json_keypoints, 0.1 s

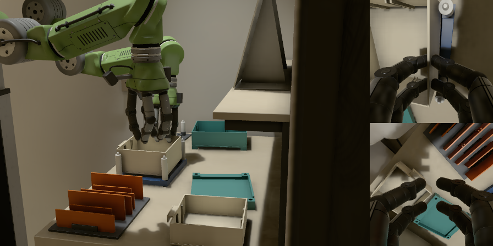R 517 -231 205, 0 0 -100, -72 69 0, 12, tips 18 -14 147, 18 14 146, -18 14 146, -18 -14 146. L 442 131 88, -2 -21 -98, 6 98 -21, 0, tips 19 5 146, 18 -7 146, -18 -7 146, -18 6 145. Base. Camera 794 -1053 447, -23 94 -25, 97 23 -2
{"right": {"points": [517.7, -230.7, 325.0, 528.8, -242.3, 204.9, 505.5, -219.9, 205.0], "thumb": [18.4, -14.0, 146.5], "index": [18.4, 14.3, 146.3], "middle": [-18.4, 14.3, 146.3], "ring": [-18.4, -14.3, 146.3]}, "left": {"points": [444.2, 156.6, 205.1, 442.8, 141.0, 85.8, 441.5, 121.5, 90.0], "thumb": [18.7, 5.1, 145.6], "index": [18.4, -7.4, 146.0], "middle": [-18.4, -6.8, 146.4], "ring": [-18.4, 5.6, 145.4]}, "base": [0.0, 0.0, 0.000]}

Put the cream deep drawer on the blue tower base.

{"right": {"points": [517.7, -230.8, 325.0, 528.9, -242.5, 204.9, 505.3, -219.8, 205.0], "thumb": [18.4, -14.1, 147.1], "index": [18.4, 14.6, 146.4], "middle": [-18.4, 14.6, 146.4], "ring": [-18.4, -14.6, 146.4]}, "left": {"points": [444.3, 157.4, 202.5, 442.8, 141.2, 83.2, 441.5, 121.8, 87.5], "thumb": [18.6, -19.4, 130.2], "index": [18.4, 29.6, 118.1], "middle": [-18.4, 31.0, 119.7], "ring": [-18.4, -28.3, 121.6]}}
